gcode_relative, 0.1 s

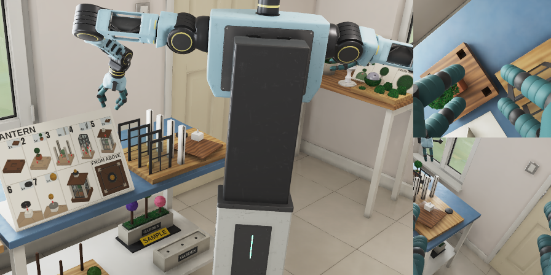R 490 -313 447, 30 95 -12, 88 -22 43, 112, tips 19 -66 131, 19 66 131, -19 66 131, -19 -66 131. L 407 526 226, 26 23 -94, 16 -97 -20, 32, tips 19 25 131, 19 -24 131, -19 -24 131, -19 24 131. Base. Camera -1341 139 879, 91 1 -41, 3 -100 5

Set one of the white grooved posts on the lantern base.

T2 G91 G1 X11.6 Y-18.5 Z2.4 A-0.7 B-1.5 C4.5 S31.0
